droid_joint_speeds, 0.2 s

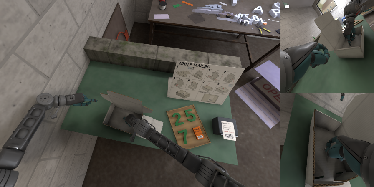R joints 4 11 -52 88 1 -48 17, 375 47 873, -3 -1 -100, 79 61 -3, 0, tips 33 78 94, 29 110 121, 5 40 64, -10 38 59. L joints 20 49 -33 72 112 -62 -90, 509 317 997, 9 -28 -95, -28 91 -30, 0, tips 33 -78 95, 29 -110 122, 5 -40 64, -10 -38 59. Torso joints 597. Base. Head -5 66. Camera 220 -5 1738, 41 -4 -91, -9 -100 0

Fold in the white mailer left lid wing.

[0.00, 0.00, 0.00, 0.00, 0.00, 0.00, 0.00, 1.00, 0.000, 0.000, 0.000, 0.000, 0.000, 0.000, 0.000, 0.000, 0.000, 0.000, 0.000, 0.000, -0.01, -0.28, 0.19, -0.27, 0.11, 0.36, 0.03, 1.00, 0.000, 0.000, 0.000, 0.000, 0.000, 0.000, 0.000, 0.000, 0.000, 0.000, 0.000, 0.000, 0.000, 0.000, 0.000, 0.00, 0.00, 0.00]
